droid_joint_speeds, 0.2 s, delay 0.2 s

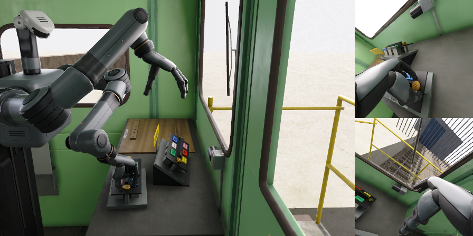R joints 81 65 -35 94 -107 100 -139, 562 -152 413, 0 0 -100, 100 0 0, 96, tips 17 -13 122, 29 106 123, 6 107 125, -18 107 121. L joints 101 -1 -93 86 83 -101 158, 429 -177 84, 0 0 -100, -63 -78 0, 18, tips 17 -22 123, 26 -70 125, 6 -43 67, -13 -40 60. Torso joints 665. Base. Camera 655 -1095 639, -5 95 -31, 100 6 1

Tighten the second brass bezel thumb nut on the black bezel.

[-0.02, 0.02, 0.01, 0.00, 0.01, -0.01, -0.01, 0.00, 0.000, 0.000, 0.000, 0.000, 0.000, 0.000, 0.000, 0.000, 0.000, 0.000, 0.000, 0.000, 0.00, -0.03, 0.00, -0.05, 0.01, -0.02, 0.00, 0.82, 0.000, 0.000, 0.000, 0.000, 0.000, 0.000, 0.000, -0.003, 0.005, 0.000, -0.002, 0.006, 0.000, 0.000, 0.000, 0.00]
